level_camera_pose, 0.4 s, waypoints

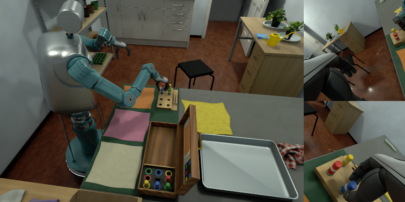R 79 860 1123, 0 100 1, 99 0 14, 25, tips 15 26 124, 21 67 125, 4 67 125. L -218 700 1335, 8 100 4, -91 9 -41, 70, tips 15 -4 125, 21 -89 126, 4 -89 125. Base. Camera 927, 0 66 75, 100 0 0
R520715531500600501599500514025t500500500i500500500m500500500 L445675584508600504409509459070t500500500i500500500m500500500 B500500500

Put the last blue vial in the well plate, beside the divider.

R520715531500600501599500514012t500506500i500492500m500492500 Li500500499m500500501
